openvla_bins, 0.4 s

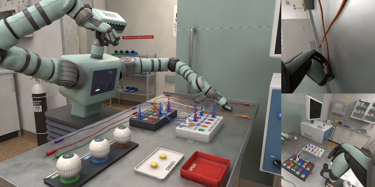R -105 -167 784, 27 76 60, 84 11 -52, 10, tips 14 23 90, 15 56 91, 5 36 63. L 464 88 1148, 71 60 36, -30 -20 93, 1, tips 15 -30 89, 16 -50 90, 5 -37 56. Base. Camera 1194, 0 -98 -21

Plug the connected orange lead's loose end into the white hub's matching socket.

128 128 128 128 128 128 32 128 128 128 128 128 128 128 128 128 127 124 127 127 126 130 0 128 122 125 128 132 126 128 128 126 128 128 128
